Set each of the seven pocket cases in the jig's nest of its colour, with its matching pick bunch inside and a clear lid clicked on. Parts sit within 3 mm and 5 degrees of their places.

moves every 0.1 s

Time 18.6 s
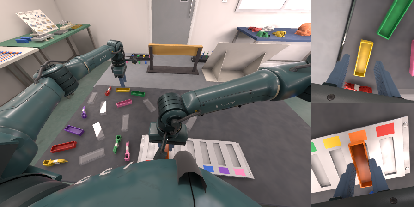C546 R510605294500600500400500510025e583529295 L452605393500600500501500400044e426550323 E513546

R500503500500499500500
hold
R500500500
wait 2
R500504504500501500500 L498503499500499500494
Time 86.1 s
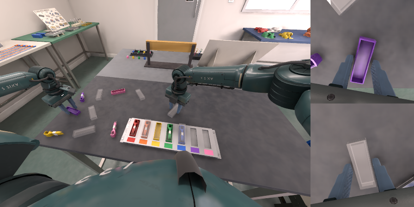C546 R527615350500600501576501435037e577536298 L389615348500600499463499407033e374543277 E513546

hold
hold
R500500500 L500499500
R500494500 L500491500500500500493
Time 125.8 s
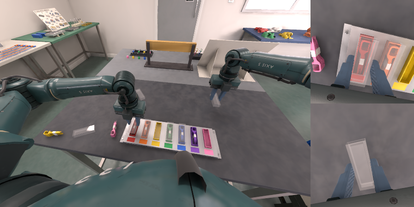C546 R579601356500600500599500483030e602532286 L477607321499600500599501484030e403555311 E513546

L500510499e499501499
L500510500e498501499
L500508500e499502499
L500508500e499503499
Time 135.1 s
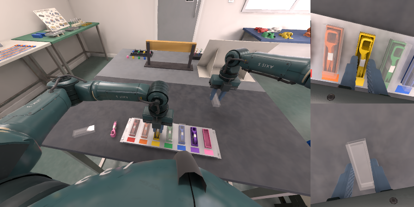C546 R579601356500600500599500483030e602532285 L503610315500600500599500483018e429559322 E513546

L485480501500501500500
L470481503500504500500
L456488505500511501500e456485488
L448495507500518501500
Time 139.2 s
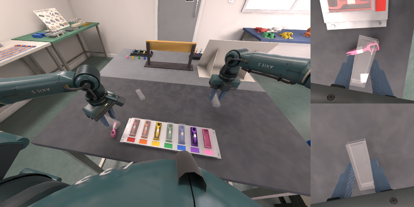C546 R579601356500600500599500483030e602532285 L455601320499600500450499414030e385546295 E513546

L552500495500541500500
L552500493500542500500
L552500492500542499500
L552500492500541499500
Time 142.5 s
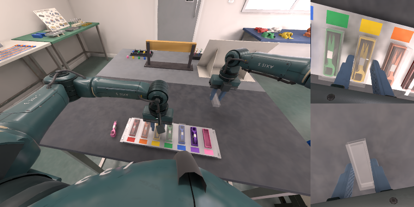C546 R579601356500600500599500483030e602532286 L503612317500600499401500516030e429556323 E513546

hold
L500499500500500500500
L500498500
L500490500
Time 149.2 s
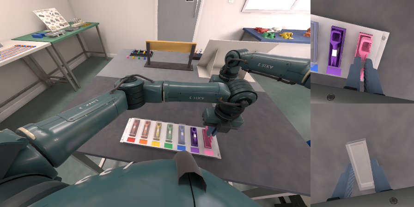C546 R579601356500600500599500483030e602532285 L557605307500600500599500483008e483556315 E513546

L499511497501500500500
L500511498
L500511499
L500510500
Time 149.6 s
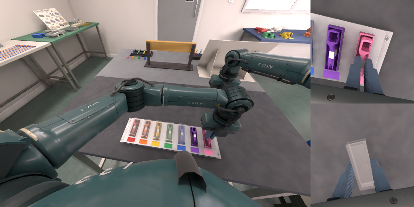C546 R579601356500600500599500483030e602532286 L557610306500600500599500483008e483558315 E513546

L500508501
L500505501
L500503500500500500510
hold
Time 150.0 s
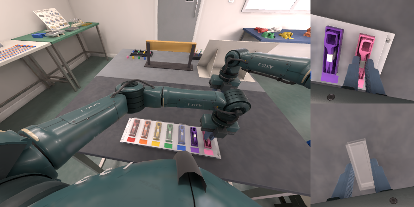C546 R579601356500600500599500483030e602532286 L557612307500600500599500484016e483559314 E513546

hold
hold
L500498500
L500491500
L498483501500500500526
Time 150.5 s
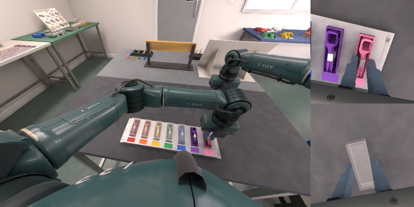C546 R579601356500600500599500483030e602532285 L557611307500600500599500484018e483559315 E513546

L488480511500499500500
L476481523500498500500
L466488532500496500500
R499500499 L461495538500493500500
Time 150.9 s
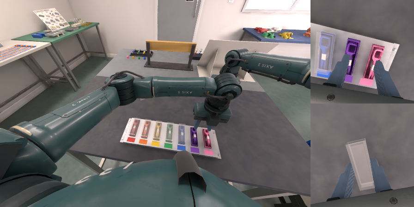C546 R579601356500600500599500483030e602532285 L548603315500600501599500487044e473555320 E513546

R497500493 L458500540499491500500
R493500485 L458500541499489500500
R488500473 L458500540500489501500
R483499463 L458500540500489501500
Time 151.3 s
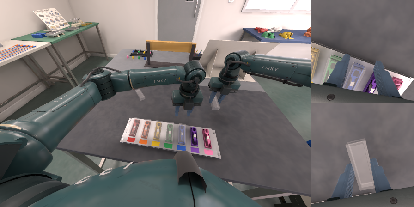C546 R576601349501600501599499483030e607530282 L529603333500600500600500502044e455555324 E513546

R480499456e519488481 L458500541500489500500
R478499452499500501500e517488481 L457500541500488500500
R476499449 L457500540500489501500
R476500450 L458499541500489501500
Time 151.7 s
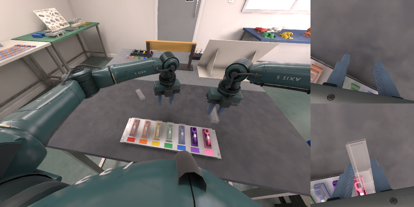C546 R568601332500600501599500483030e614526274 L513603348500600500599500517044e441554325 E513546

R479501454 L458499541500489500500
R482503459 L458500541500489500500
R486506471 L458500540501489500500
R491508482 L458500540501489500500
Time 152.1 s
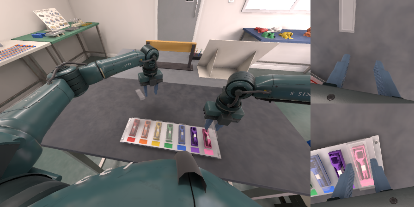C546 R559602312500600500599500483030e617525270 L493603368500600500594500535044e433552324 E513546

R496507491 L460502538500491501500
R499505498 L465504533500493501500
L476508523
R500501500 L486510514501499500500
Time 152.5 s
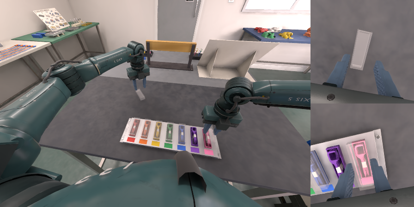C546 R557604310500600500599500483030e617526270 L479604381500600499589501545044e432551324 E513546

L494507506
hold
hold
hold
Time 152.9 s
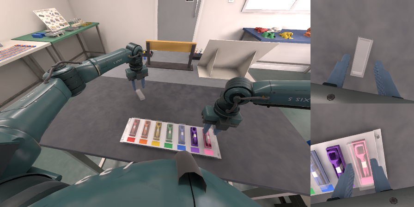C546 R557604310500600500599500483030e617526270 L476606384500600500589500545044e432551324 E513546

R500502499
R499504497501500500500
R499505496
R500506496
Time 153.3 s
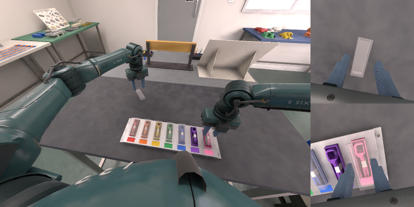C546 R557606309500600501599500483030e618527270 L476606384500600500589500545044e432551324 E513546

R500509498
R500510500e498501503 L500501500500500500497
R500510500 L501503499
R500508500 L501506498500499500500
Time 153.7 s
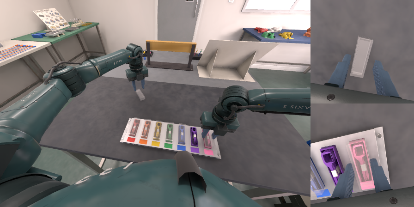C546 R557611309500600501599500483030e617528271 L477607383500600500589500545041e432552324 E513546

R500508500 L502510496
R500508500 L502512496
R500510500 L501514496
R500512500500500500500 L501515498
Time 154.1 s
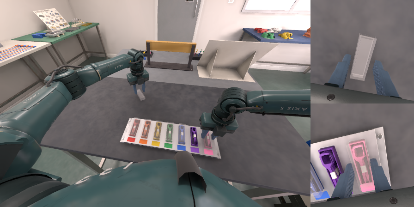C546 R557612309500600501599500483030e617529272 L477613382500600500589500546041e431554324 E513546

R500511500 L501513499
R500510500 L501510500499500500500
R500506500 L501507501
R500502500500500500510 L501505501500500500480
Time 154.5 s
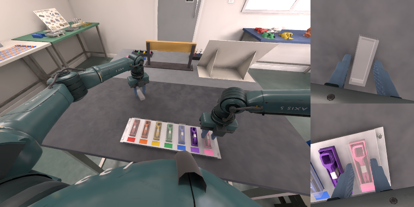C546 R557612309500600501599500483030e617529272 L477616382500600499589501546041e432556323 E513546

R500501500500500500508
R500500500
hold
R500498500 L500498500
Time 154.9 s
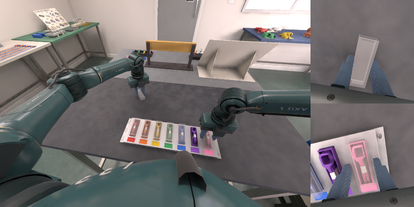C546 R557612309500600501599500483040e617529272 L477617381500600500589500546030e431556323 E513546

R500491500 L500491500
R502483499500500500521 L501482499
R512476495 L507472493500501500500
R525474489 L515467484499502500500
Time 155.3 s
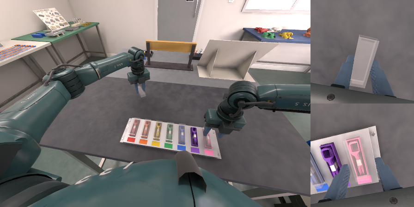C546 R559605308500600501599500483047e619526268 L479609380500600500589500545030e431553323 E513546

R537476483 L526474472499505500500
R545480479e527496448 L536486463500509500500
R549482477 L541495458500511500500
R550483477 L541499457499512500500
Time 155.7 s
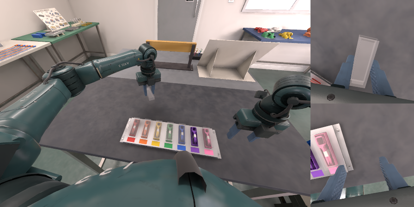C546 R580594298500600501599500483060e630525246 L495601363500600500595500532030e431552324 E513546

R550484478499500500500 L541501457499513500500
R549484478 L541501457499513500500
R546485479 L541500458499513500500
R542487481 L541500458500513500500
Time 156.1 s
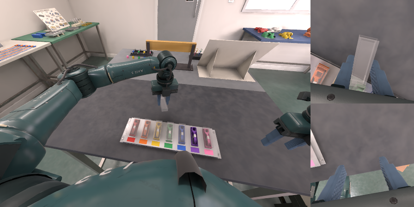C546 R601588288499600501599501483060e635532223 L513601345499600499599501513030e440553325 E513546

R532491486 L541501457500512500500
R521494491 L540501457499512500500
R511497496 L540500458499513500500
L540500459500513499500
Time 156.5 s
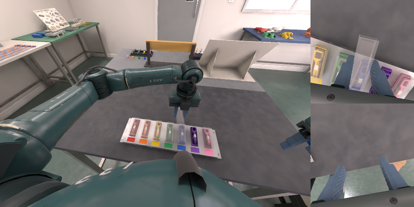C546 R609585285500600501599500483060e635536214 L530601326499600499600501494030e454554324 E513546

L538501461500510499500
L534503465500508500500
L525506474500505500500
L515508484
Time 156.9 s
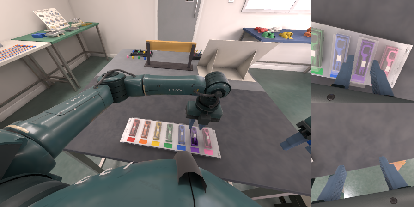C546 R609585285500600500599500483060e635536214 L543603313499600500599501484030e469555321 E513546

L507507493
L502505498
hold
hold
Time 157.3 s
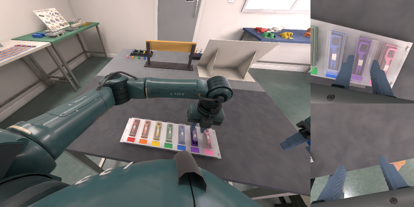C546 R609585285500600500599500483060e635536214 L544605312499600500599501484030e470557320 E513546

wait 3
L500502498500501500500
L499504496
L498506495
L498507495501500499500
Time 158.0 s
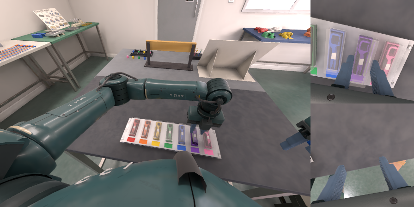C546 R609585285500600500599500483060e635536214 L544607310499600500599500483030e470557320 E513546

L499509497
L499511499
L500510500
L500509500
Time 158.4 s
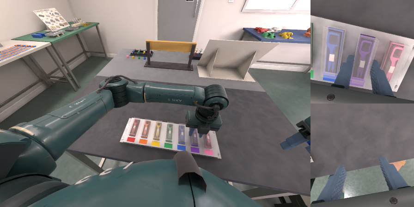C546 R609585285500600500599500483060e635536214 L543610310500600500599500483030e469559320 E513546

L500508500
L500508500
R500500500 L500509500
L500511500
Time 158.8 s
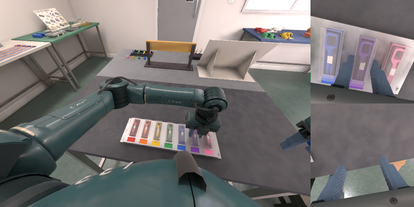C546 R609585285500600500599500483060e635536214 L544612310500600501599500483030e470560320 E513546

hold
L500510500
L500506500
L500502500500500500510
L500501500500500500508
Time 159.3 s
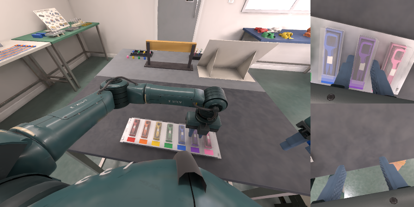C546 R609585285500600500599500483060e635536214 L543612310500600500599500483034e470560320 E513546

hold
hold
L500498500
L500490500
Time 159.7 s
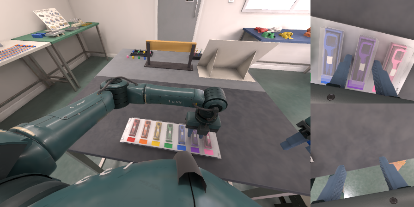C546 R609585285500600500599500483060e635536214 L543612310500600500599500483038e469560320 E513546

R500500500 L497481500500500500522
L484476503
L468475506
L453480508
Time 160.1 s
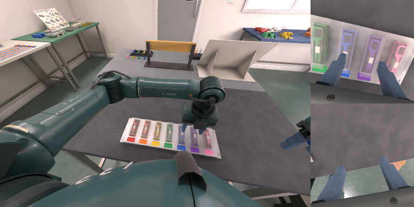C546 R609585285500600500599500483060e635536214 L536603311500600501599500483060e463556323 E513546

L444486509
L441490509
L440491509
L440492509499500501500
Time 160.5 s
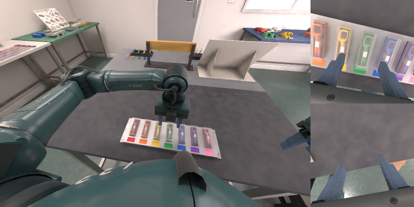C546 R609585285500600500599500483060e635536214 L515598314501600501599500483060e438554324 E513546

L440492509
L440492509
L440492510
L440492510
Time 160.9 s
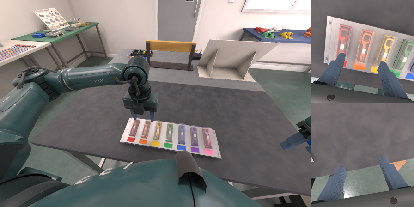C546 R609585285500600500599500483060e635536214 L486594319500600501599500483060e412551317 E513546

L440491509
L440491509
L440492510
L441492510
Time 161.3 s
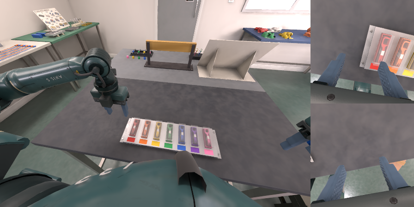C546 R609585285500600500599500483060e635536214 L460590323500600501599500483060e389547301 E513546

L441491509
L444492509
L450493508
L462494507
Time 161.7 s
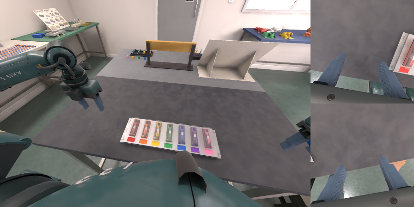C546 R609585285500600500599500483060e635536214 L438587326500600500599500483060e376542282 E513546

L474496504
L487499502
L496500501
hold
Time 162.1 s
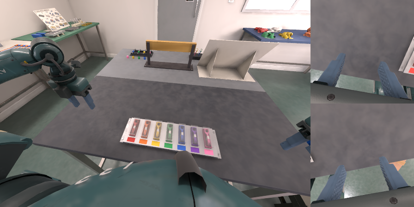C546 R609585285500600500599500483060e635536214 L429585328500600500599500483060e374540277 E513546

hold
hold
hold
hold
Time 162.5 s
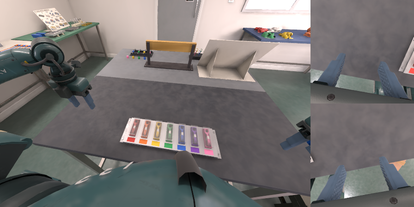C546 R609585285500600500599500483060e635536214 L429585328500600500599500483060e374541278 E513546

hold
hold
hold
hold
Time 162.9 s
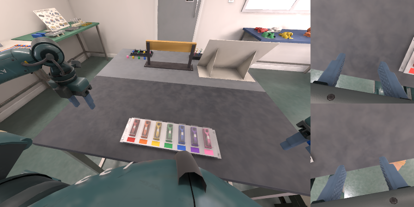C546 R609585285500600500599500483060e635536214 L429585328500600500599500483060e374541278 E513546

done
